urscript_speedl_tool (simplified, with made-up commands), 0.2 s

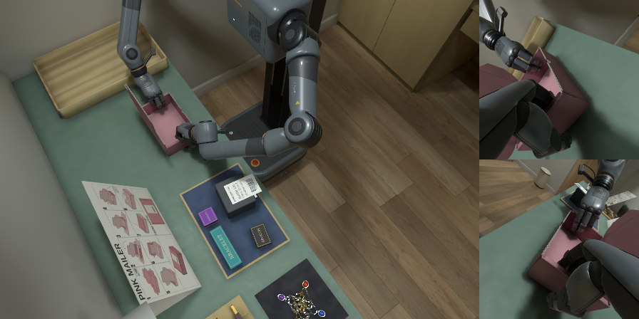R -351 1239 894, 0 100 1, 56 1 -83, 25, tips 16 26 123, 25 68 124, 6 68 124, -13 40 67. L -216 1248 694, -25 95 -17, 57 0 -82, 26, tips 17 -26 123, 25 -69 125, 6 -68 125, -13 -40 67. Base. Camera 2063, -1 90 45, 100 1 0

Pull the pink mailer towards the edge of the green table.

right: speedl(in_tool([0.002, -0.002, 0.000, 0.00, 0.00, 0.00]), a=5)
right: rq_move(227)
right: set_thumb([0.000, 0.000, 0.000])
right: set_index([0.000, 0.000, 0.000])
right: set_middle([0.000, 0.000, 0.000])
right: set_ring([0.000, 0.000, 0.000])
left: speedl(in_tool([0.000, 0.000, 0.000, 0.00, 0.00, 0.00]), a=5)
left: rq_move(226)
left: set_thumb([0.000, 0.000, 0.000])
left: set_index([0.000, 0.000, 0.000])
left: set_middle([0.000, 0.000, 0.000])
left: set_ring([0.000, 0.000, 0.000])
set_base([0.036, 0.000, 0.00])
